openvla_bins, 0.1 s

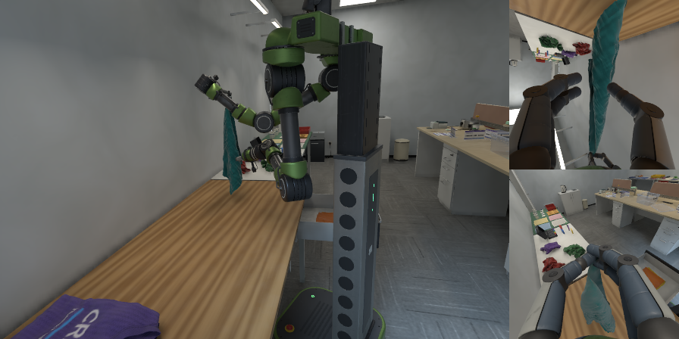R -144 -410 1591, 68 7 73, 72 14 -68, 0, tips 0 -5 145, 12 -2 146, -12 4 147. L -47 -54 1502, -23 13 97, -96 13 -25, 37, tips 0 28 146, 12 -26 147, -12 -26 146. Base. Camera 1411, -6 -96 -27

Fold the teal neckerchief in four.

128 128 128 128 128 128 0 128 128 128 128 128 128 128 128 128 132 128 133 129 123 127 65 128 125 127 128 131 127 128 130 128 128 128 128
